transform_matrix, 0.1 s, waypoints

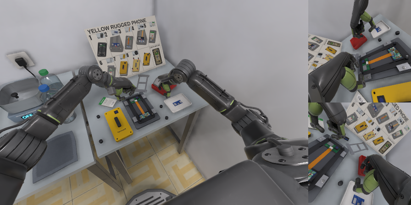R 525 -264 49, -1 0 -100, 99 10 -1, 19, tips 17 23 107, 17 71 107, 6 44 74, -10 40 66, -22 39 60. L 572 -90 44, 1 -5 -100, -32 95 -5, 12, tips 17 -27 106, 18 -65 107, 6 -44 74, -10 -40 65, -21 -39 59. Base. Head -23 49. Camera 95 -32 537, 60 -26 -76, -39 -92 0
right matrix: -0.103 0.995 -0.007 0.525 0.995 0.103 0.002 -0.264 0.003 -0.007 -1.000 0.049; gripper: 0.019; thumb: 0.017 0.023 0.107; index: 0.017 0.071 0.107; middle: 0.006 0.044 0.074; ring: -0.010 0.040 0.066; little: -0.022 0.039 0.060
left matrix: -0.948 -0.319 0.010 0.572 -0.319 0.947 -0.046 -0.090 0.005 -0.047 -0.999 0.044; gripper: 0.012; thumb: 0.017 -0.027 0.106; index: 0.018 -0.065 0.107; middle: 0.006 -0.044 0.074; ring: -0.010 -0.040 0.065; little: -0.021 -0.039 0.059
base: 0.000 0.000 0.000
head: -0.403 0.854

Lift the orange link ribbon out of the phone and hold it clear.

right matrix: -0.103 0.995 -0.007 0.525 0.995 0.103 0.003 -0.264 0.003 -0.006 -1.000 0.049; thumb: 0.017 0.023 0.106; index: 0.017 0.071 0.108; little: -0.021 0.039 0.060
left matrix: -0.973 -0.230 0.001 0.566 -0.230 0.971 -0.060 -0.106 0.013 -0.058 -0.998 0.044; gripper: 0.010; thumb: 0.017 -0.029 0.106; index: 0.018 -0.063 0.107; ring: -0.010 -0.041 0.065
base: 0.000 0.001 0.000
